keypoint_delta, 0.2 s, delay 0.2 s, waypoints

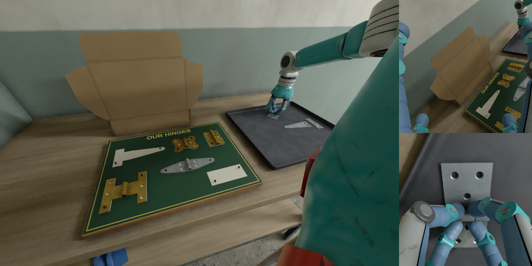R 355 341 599, 0 100 0, 11 0 -99, 11, tips 0 -11 122, 13 0 122, 0 14 122, -14 0 122. L -278 -100 60, 42 17 89, 87 -37 -34, 126, tips 0 73 123, 73 0 123, 0 -73 123, -73 0 123. Base. Head -47 38. Camera 360, 0 62 79, 100 0 0

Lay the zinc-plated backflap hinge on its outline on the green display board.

R500474500501500489499500511t500515491i477500484m500475484r525500483 L501499500 B500500500
